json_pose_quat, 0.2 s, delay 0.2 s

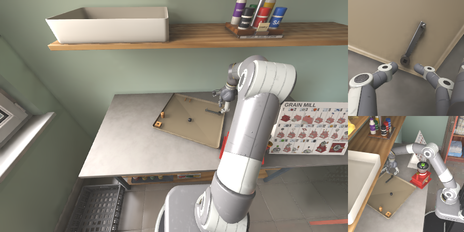R 643 -208 899, 4 0 -100, 100 -3 4, 35, tips 0 -30 176, 30 122 159, 0 28 178, -30 124 158. Base. Camera 20 153 1504, 68 -3 -73, -4 -100 0
{"arm": {"position": [0.643, -0.208, 0.899], "rotation": [0.012, 0.716, 0.697, 0.014], "gripper": 0.035, "thumb": [0.000, -0.030, 0.176], "index": [0.030, 0.122, 0.159], "middle": [0.000, 0.028, 0.178], "ring": [-0.030, 0.124, 0.158]}, "base": [0.000, 0.000, 0.000]}

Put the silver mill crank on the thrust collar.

{"arm": {"position": [0.641, -0.209, 0.890], "rotation": [0.014, 0.717, 0.696, 0.015], "gripper": 0.036, "thumb": [0.000, -0.031, 0.176], "index": [0.030, 0.126, 0.156], "middle": [0.000, 0.029, 0.178], "ring": [-0.030, 0.125, 0.157]}}
